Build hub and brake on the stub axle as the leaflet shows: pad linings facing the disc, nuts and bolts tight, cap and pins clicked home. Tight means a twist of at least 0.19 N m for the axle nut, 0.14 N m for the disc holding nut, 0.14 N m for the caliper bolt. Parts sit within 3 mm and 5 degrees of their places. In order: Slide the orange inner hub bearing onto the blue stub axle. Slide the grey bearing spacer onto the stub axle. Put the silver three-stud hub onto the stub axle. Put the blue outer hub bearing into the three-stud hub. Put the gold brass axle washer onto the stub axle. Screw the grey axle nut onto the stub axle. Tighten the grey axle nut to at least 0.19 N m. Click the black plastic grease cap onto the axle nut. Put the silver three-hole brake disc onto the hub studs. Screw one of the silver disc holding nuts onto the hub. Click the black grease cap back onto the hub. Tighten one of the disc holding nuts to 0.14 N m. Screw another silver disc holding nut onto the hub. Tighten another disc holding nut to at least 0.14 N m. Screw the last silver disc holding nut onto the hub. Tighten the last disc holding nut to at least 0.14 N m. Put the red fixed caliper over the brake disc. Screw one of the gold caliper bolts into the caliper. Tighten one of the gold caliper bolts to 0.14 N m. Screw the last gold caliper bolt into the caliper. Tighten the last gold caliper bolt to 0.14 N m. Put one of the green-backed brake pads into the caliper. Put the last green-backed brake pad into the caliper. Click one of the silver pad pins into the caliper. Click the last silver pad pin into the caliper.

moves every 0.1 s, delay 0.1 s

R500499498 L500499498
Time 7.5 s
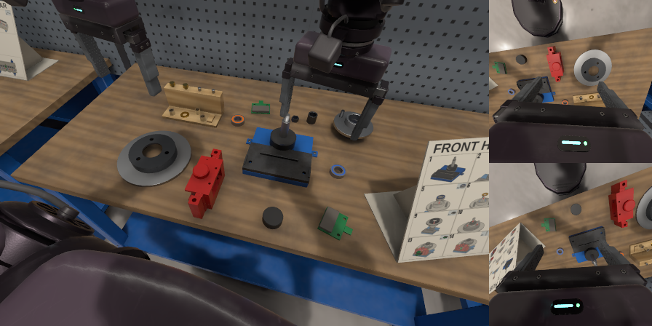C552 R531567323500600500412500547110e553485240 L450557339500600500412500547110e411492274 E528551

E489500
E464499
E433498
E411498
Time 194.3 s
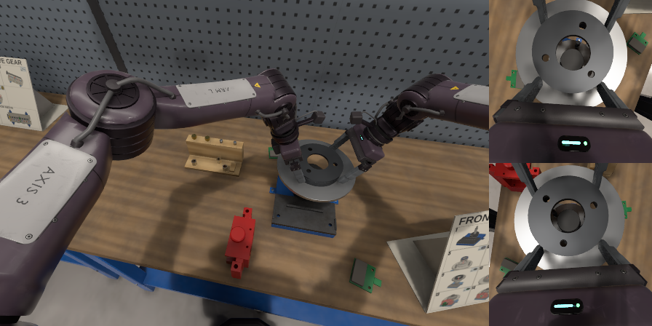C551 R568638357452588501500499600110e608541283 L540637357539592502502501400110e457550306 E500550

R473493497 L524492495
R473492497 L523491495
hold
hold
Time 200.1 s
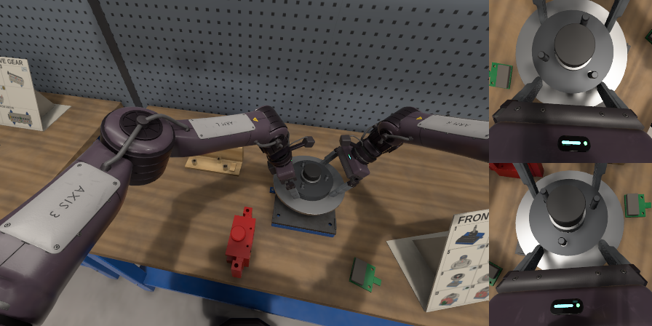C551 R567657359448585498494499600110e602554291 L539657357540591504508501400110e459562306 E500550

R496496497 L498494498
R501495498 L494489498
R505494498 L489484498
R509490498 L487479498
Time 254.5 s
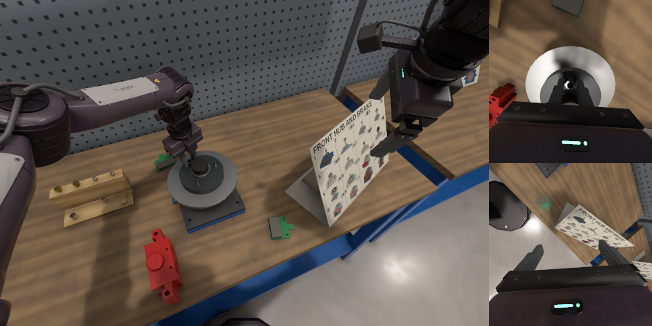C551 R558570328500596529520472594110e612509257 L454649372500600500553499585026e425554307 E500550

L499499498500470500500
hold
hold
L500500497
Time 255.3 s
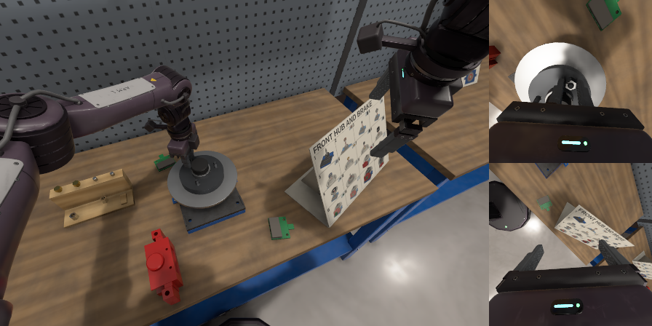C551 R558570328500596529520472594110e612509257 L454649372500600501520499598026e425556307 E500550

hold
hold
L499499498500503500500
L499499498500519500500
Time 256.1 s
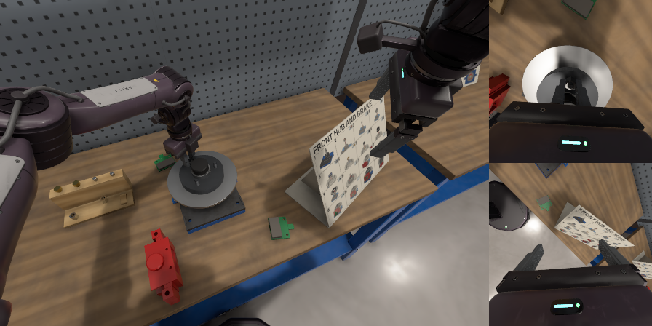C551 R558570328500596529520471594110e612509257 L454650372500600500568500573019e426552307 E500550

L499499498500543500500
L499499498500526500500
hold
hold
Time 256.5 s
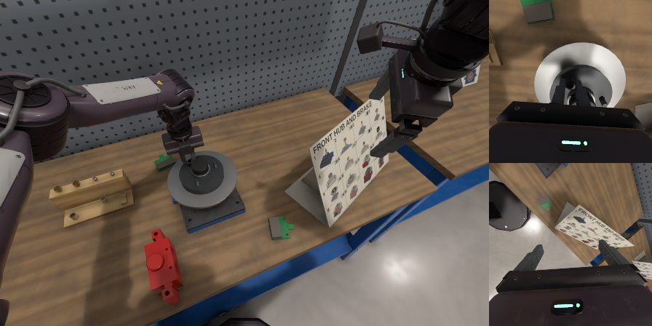C551 R558570328500596529520472594110e612509257 L454650372500600500595500532019e427549307 E500550

L499499498500500500510
L499499498500500500507
hold
hold
hold
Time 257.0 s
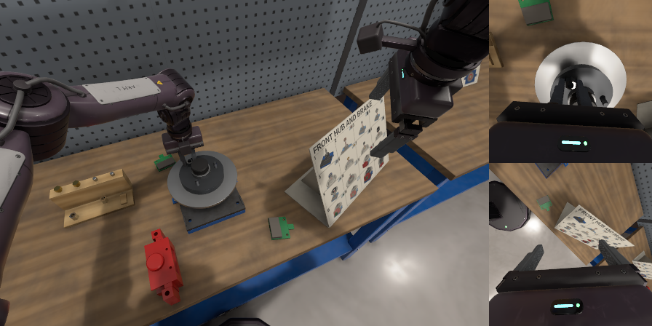C551 R558570328500596529520472594110e612509257 L454650372500600500595500532029e427549307 E500550

hold
L500500499500497500500
L500500499500481500500
L500499498500464500500
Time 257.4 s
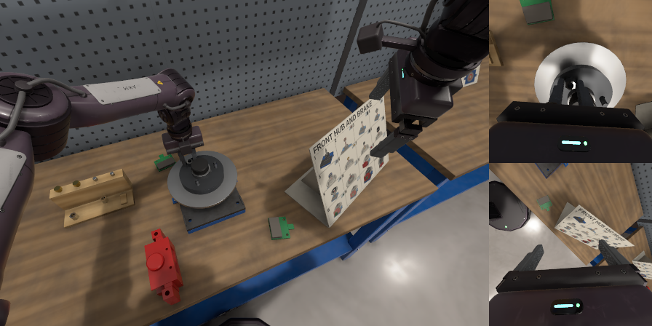C551 R558570328500596529520472594110e612509257 L454650372500600500590500544026e427551307 E500550

L499499498500456500500
L499499498500454500500
L499500497500454500500
L499499498500458500500
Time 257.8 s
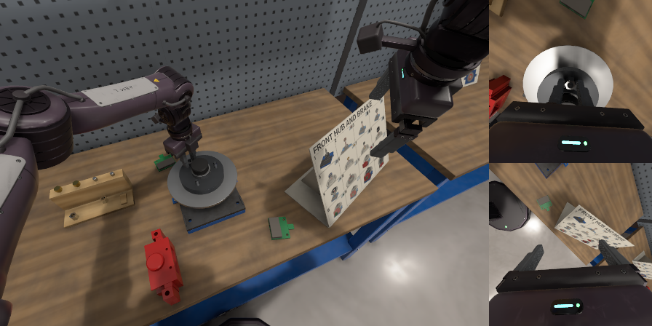C551 R558570328500596529520472594110e612509257 L454649372500600500542500591026e426555307 E500550

L499499498500474500500
hold
hold
hold
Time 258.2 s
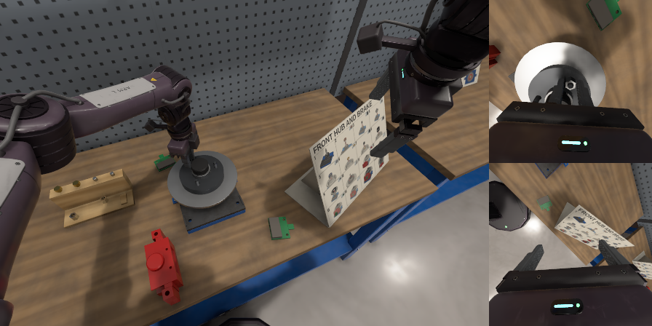C551 R558570328500596529520472594110e612509257 L454650372500600500520500598026e425556307 E500550

L499500498500500500475
hold
hold
L500499498
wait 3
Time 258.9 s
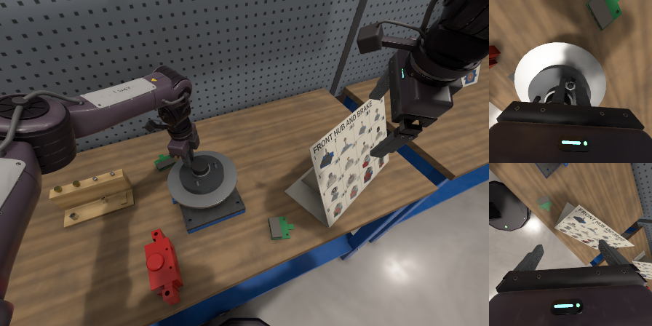C551 R558570328500596529520472594110e612509257 L454650372500600500520500598019e426556307 E500550

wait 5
L500498497
hold
L501498497
hold
hold
L500498497500512500500
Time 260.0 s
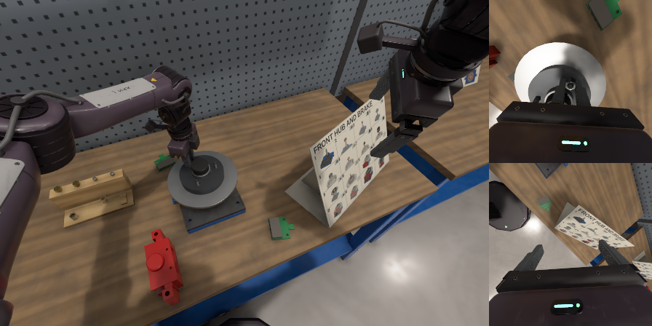C551 R559570328500596529520472594110e612509257 L455650371500600500520500598019e425556307 E500550

L499498496500524500500
L499498496500529500500
L499498496500530500500e506491501
L500498497500530500500e508493503
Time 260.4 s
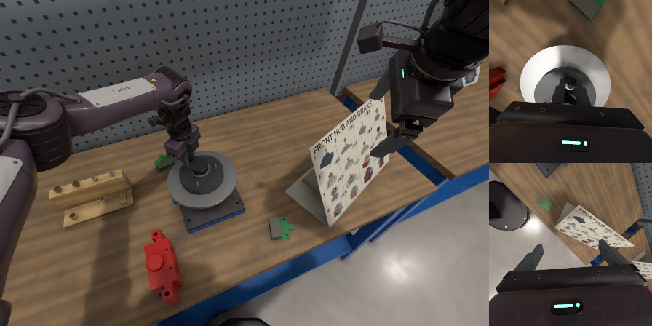C551 R558570328500596529520472594110e612509256 L454650371500600500555500584020e425554306 E500550

L500498498500528500500
L499498498500518500500
hold
hold
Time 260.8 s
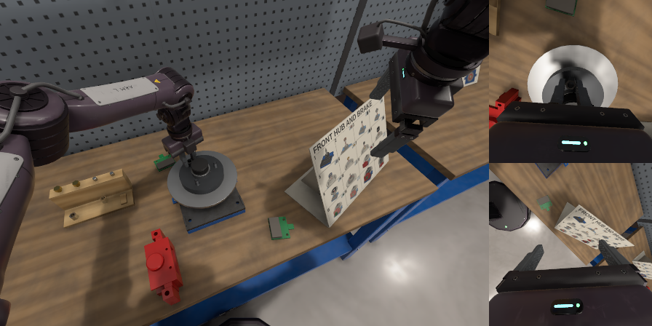C551 R558570328500596529520472594110e612509257 L454649371500600500575500567021e426552307 E500550

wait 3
L499498499
hold
L498498499
hold
hold
L498498499500501500510
L498498499500501500504
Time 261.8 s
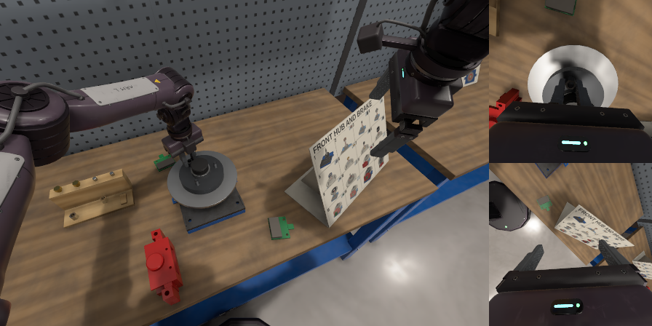C551 R558570328500596529520472594110e612509257 L454649372501600500575500566021e426552307 E500550

hold
hold
hold
hold
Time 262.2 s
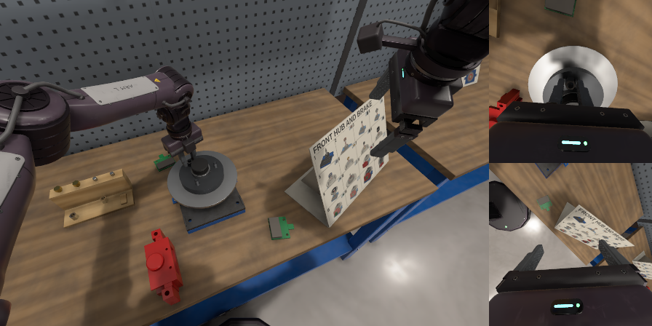C551 R558570328500596529520472594110e612509257 L454649372500600500575500566025e426552307 E500550

L500499498
L500499498
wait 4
L500500498
hold
hold
L499500498
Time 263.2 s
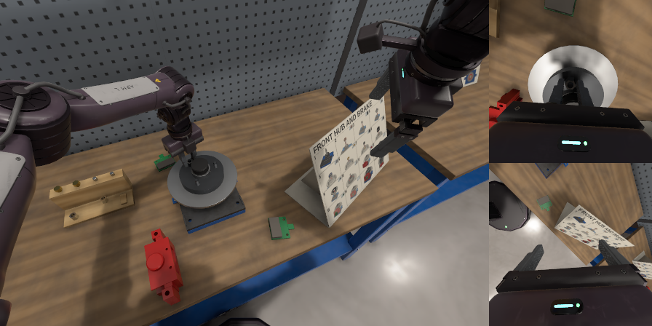C551 R558570328500596529520472594110e612509257 L454649372500600500575500566025e426552307 E500550

hold
L499498498
L499490498
L499481498
L499472498
L496469496500499500514
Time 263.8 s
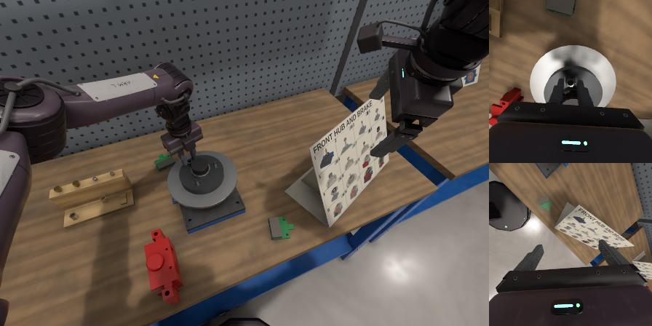C551 R558570328500596529520472594110e612509257 L454644372500600500575500566025e425548307 E500550

L481477491500498500500
L463489484500497500500
L449498480500495500500
L443503478500495500500e460497480
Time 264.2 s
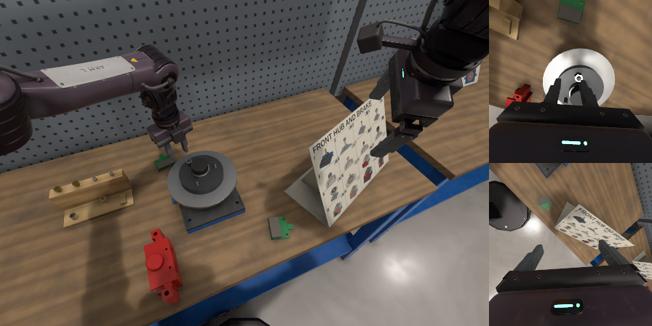C551 R558570328500596529520472594110e612509257 L443636367500600500573500569039e410544301 E500550

L442506477500495500500e463498478
L442505477500494500500
L443505477500494500500
L444505477500495500500
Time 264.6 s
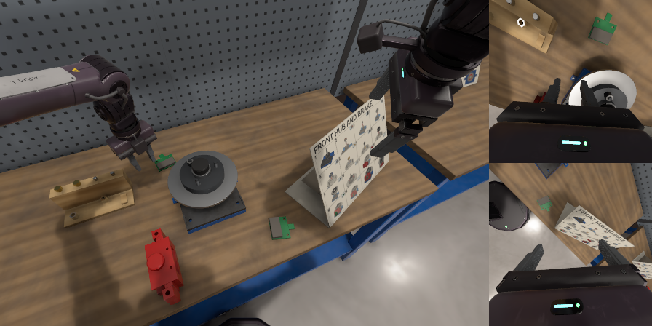C551 R559570328500596529520472594110e612509257 L418638358500600501566499575039e394544289 E500550

L444504477500495500500
L444504477500495500500
L443505477500495500500e483503479
L443505478500494500500e487502482
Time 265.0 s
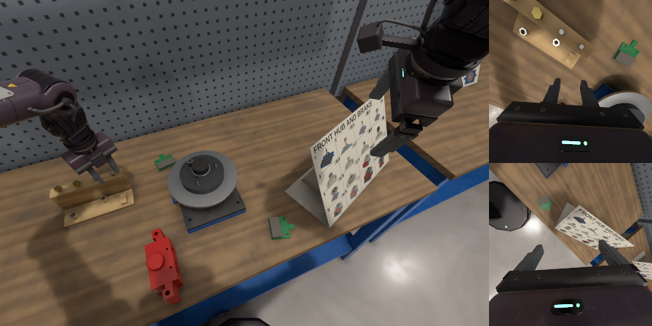C551 R559570328500596529520472594110e613509257 L393641349501600501561499580039e382545277 E500550

L444505478500494501500
L446505478500495501500
L453507480500496500500
L462510484500496500500
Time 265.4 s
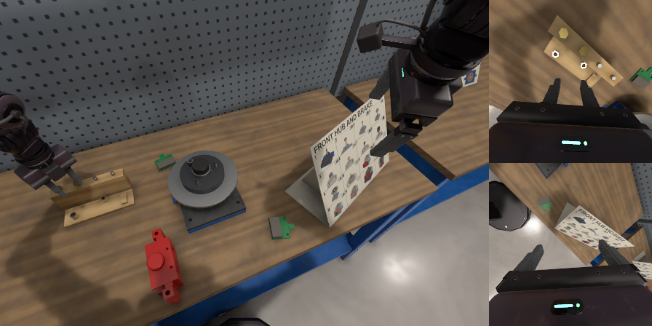C551 R559569328500596529520472594110e613509258 L368644340500600501554499584039e378547270 E500550

L478512490
L492513495500499501500
L499508498
hold
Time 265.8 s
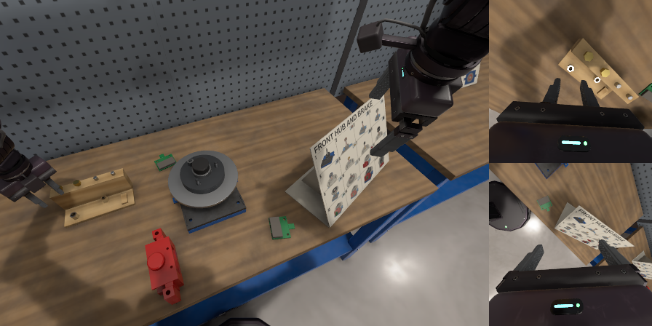C551 R559569328500596529520471594110e613509258 L360649336500600500551500586039e378550270 E500550

hold
hold
hold
hold
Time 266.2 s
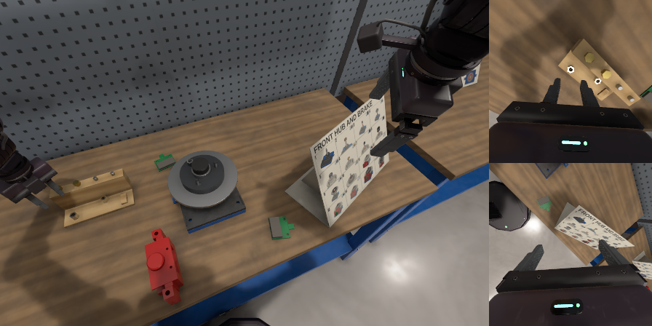C551 R559569328500596529520472594110e613509258 L359649336500600500551500586039e377550270 E500550

L502499500
L503498500
L503498500
hold
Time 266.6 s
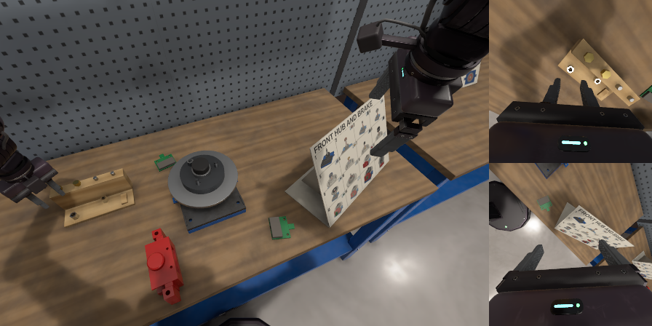C551 R559569328500596529520472594110e613509257 L360649336500600500551500586039e378550270 E500550

hold
hold
L501506498500499500500
L501513497499498500500
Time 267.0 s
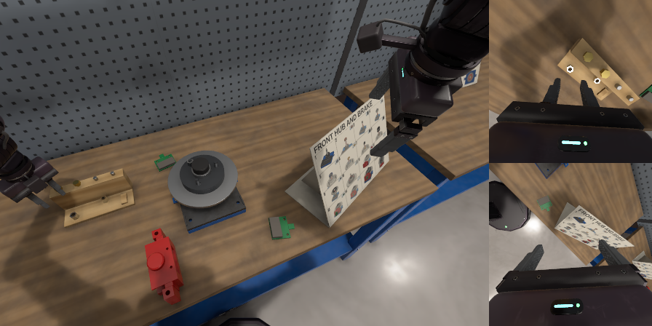C551 R559569328500596529520471594110e613509258 L360651337500600500551500586039e378550270 E500550

L501521497
L501526499500499500500
L501529499
L501529499
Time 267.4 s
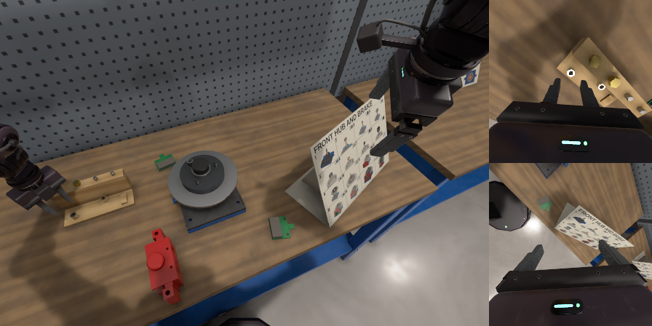C551 R559569328500596529520472594110e613509257 L360662336500600499549501587039e380555274 E500550

L501526498
L501522498
L502516499
L501511499
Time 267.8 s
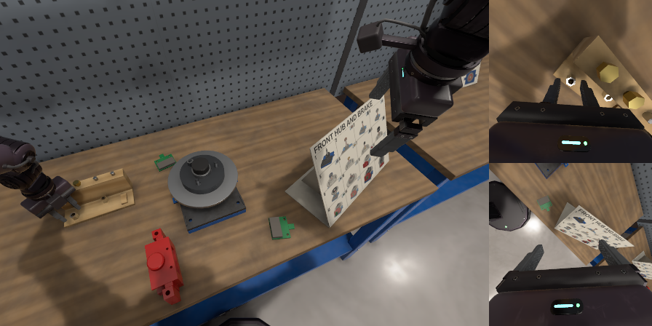C551 R559569328500596529520471594110e613509257 L360673336500600499549501587039e383561277 E500550

hold
hold
L501498499
L501499499501500500461
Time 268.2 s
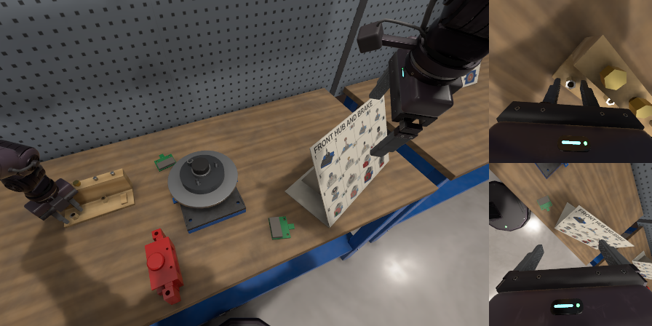C551 R559569328500596529520472594110e613509257 L360674336500600499549500587039e383562278 E500550

hold
hold
hold
hold
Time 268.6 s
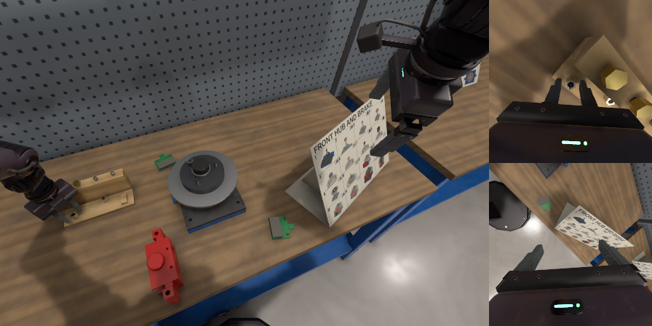C551 R559569328500596529520472594110e613509257 L360674336500600500549500587021e383562277 E500550

hold
hold
hold
L502490498
L503481499500499500500
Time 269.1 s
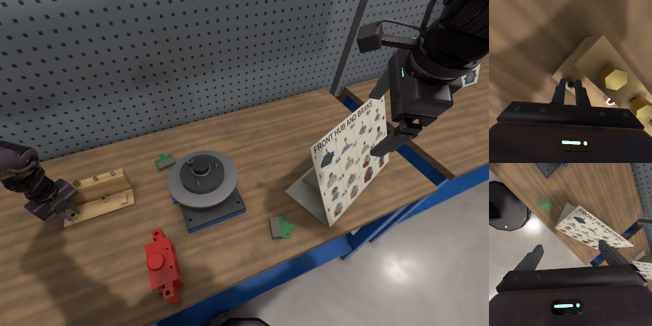C551 R559569328500596529520472594110e613509257 L360673336500600500549500587019e382561276 E500550

L512475501500493500500
L525474502500485500500
L541476505499475500500
L552480507499468500500
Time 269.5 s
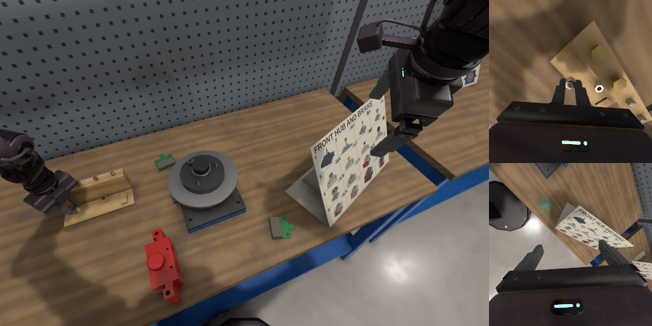C551 R559569328500596529520471594110e613509258 L371662338500600500528500596019e379556273 E500550

L557483508500466500500
L558483508500465500500
L558483508500464500500e509499515
L557483508500464500500e512499518
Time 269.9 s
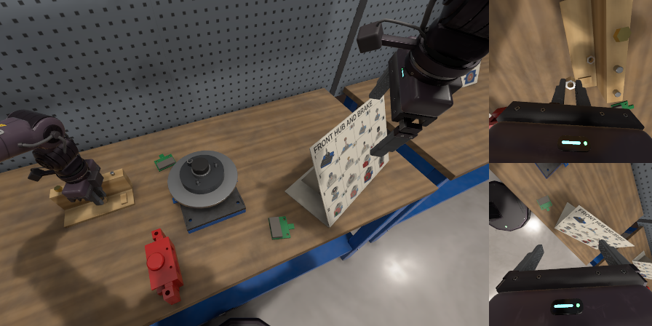C551 R559569328500596529520472594110e612509257 L395655342500600500475500597019e381555275 E500550

L558482508500464499500e514499520
L558483507500464499500e517499523
L558482508500465500500e521495528
Re498500502 L558483508500465500500e527486530
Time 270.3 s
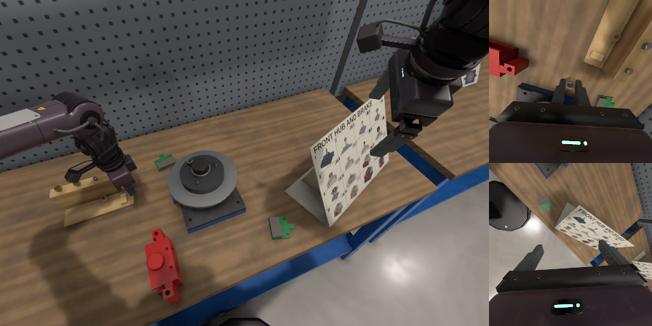C551 R559569328500596529520472594110e612509257 L421648346500600500429499570019e387554284 E500550

L557483508500464500500e531480530
L557482508500464499500e533481528
L557483508500464499500e537484527
L554484507500465500500e539489525
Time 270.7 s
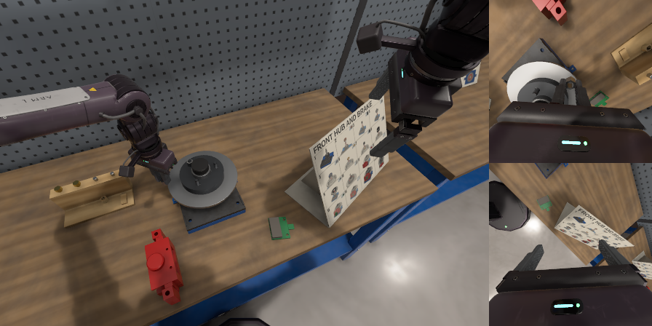C551 R558570328500596529520472594110e612509257 L446641350500600500403500523019e401546296 E500550

L548488506500469500500e538490521
L540494505500475499500e532496516
L524503503501485499500e521502510
L509511500501493500500e512507506
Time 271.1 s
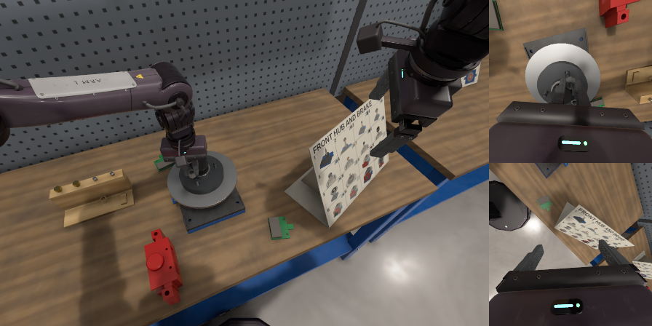C551 R558570328500596529520472594110e612509257 L463638352499600500401499487018e413544303 E500550

L501509499
hold
hold
hold
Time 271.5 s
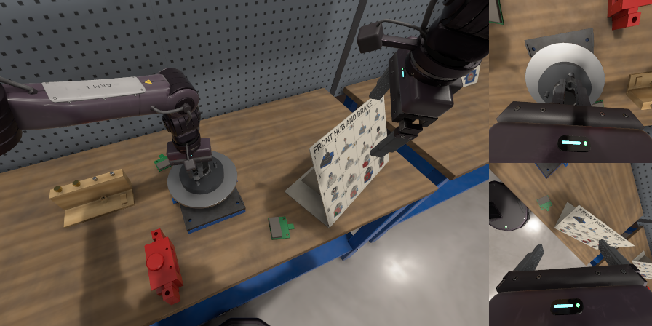C551 R558570328500596529520472594110e612509257 L464641352499600501401500485018e415545303 E500550

hold
hold
L498500499
hold
hold
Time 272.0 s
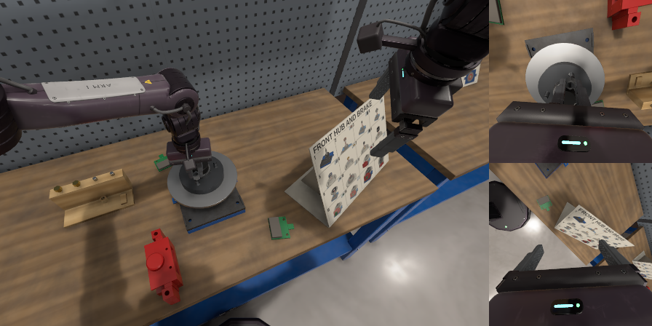C551 R558570328500596529520472594110e612509257 L463641352499600501401499485018e414545303 E500550

L499499498
hold
hold
L499500499
L499503498499500499500
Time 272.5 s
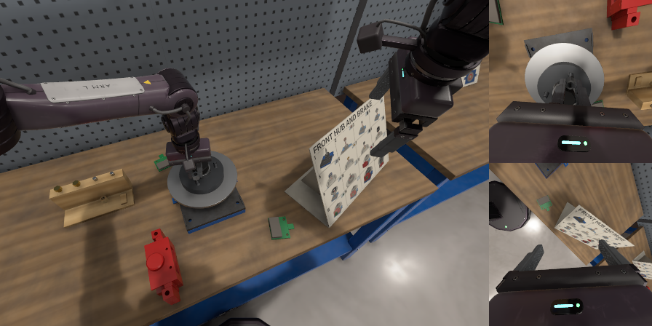C551 R558570328500596529520472594110e612509257 L463641352499600501401499485018e414545303 E500550

L499505497
L499505497
L499504498
L499504499
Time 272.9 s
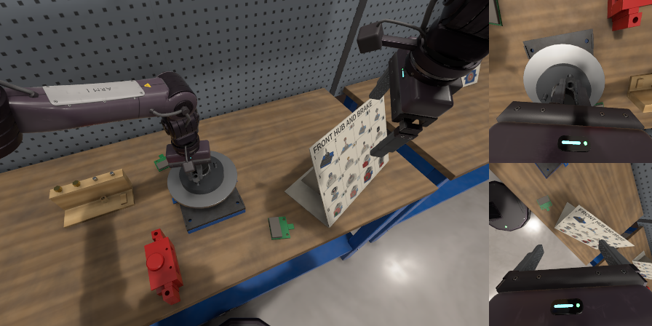C551 R558570328500596529520472594110e612509257 L463643352500600500401500485018e414546303 E500550

L500505499
L500505499
L499504499
L499504498
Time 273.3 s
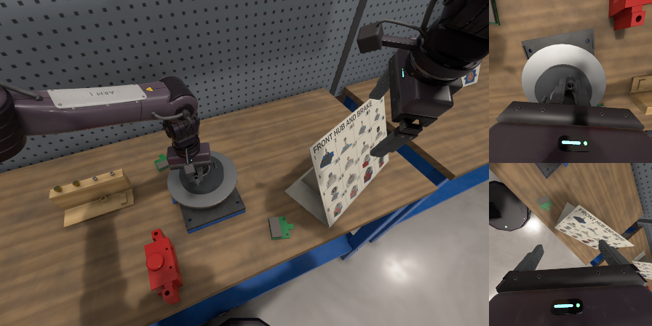C551 R558570328500596529520472594110e612509257 L463646352500600500401500485018e414548303 E500550

L499505498
L499505499
L500503499
L500501499
